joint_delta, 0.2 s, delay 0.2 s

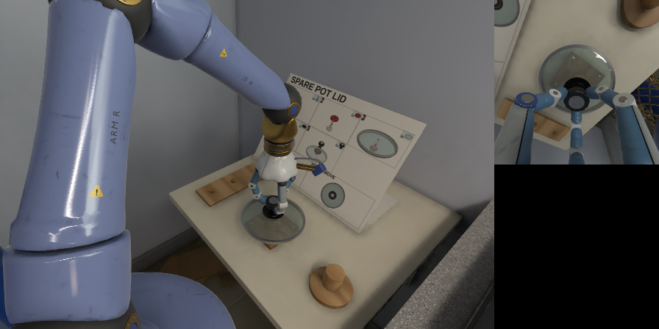R joints -69 35 -42 108 31 49 170, 414 261 916, 0 0 -100, -93 -35 0, 33, tips 0 -24 146, 21 12 146, -22 12 146. Torso joints 537. Base. Camera 167 -171 1398, 30 74 -60, 92 -38 0

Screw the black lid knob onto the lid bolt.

R488510485500512500457501t500499500i501500500m499500500 T501 B500500500
